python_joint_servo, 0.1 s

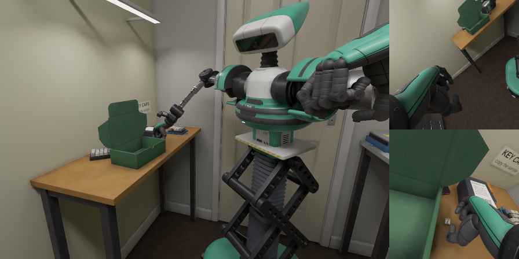R joints 51 103 -78 130 32 -63 124, 360 -465 27, 19 8 -98, 40 -92 1, 17, tips 17 25 106, 17 69 108, 7 44 74, -10 40 66, -22 39 59. L joints 82 108 -52 106 128 -87 -43, 329 439 326, 1 0 -100, -65 76 -1, 16, tips 17 -25 107, 17 -69 108, 7 -43 74, -10 -40 66, -21 -39 60. Torso joints 281. Base. Camera 640 602 392, -42 -87 -26, -90 43 0
right.servo_j([0.889, 1.802, -1.360, 2.265, 0.555, -1.093, 2.158])
right.gripper.move(0.017)
right.move_thumb(0.017, 0.025, 0.106)
right.move_index(0.017, 0.069, 0.108)
right.move_middle(0.007, 0.044, 0.074)
right.move_ring(-0.010, 0.040, 0.066)
right.move_little(-0.022, 0.039, 0.059)
left.servo_j([1.437, 1.888, -0.908, 1.847, 2.238, -1.513, -0.758])
left.gripper.move(0.016)
left.move_thumb(0.017, -0.025, 0.107)
left.move_index(0.017, -0.069, 0.108)
left.move_middle(0.007, -0.043, 0.074)
left.move_ring(-0.010, -0.040, 0.066)
left.move_little(-0.021, -0.039, 0.060)
torso.move(0.281)
base.move(0.000, 0.000, 0.000)

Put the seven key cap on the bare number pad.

right.servo_j([0.886, 1.783, -1.362, 2.256, 0.546, -1.101, 2.165])
left.move_index(0.016, -0.070, 0.107)
left.move_little(-0.022, -0.040, 0.059)
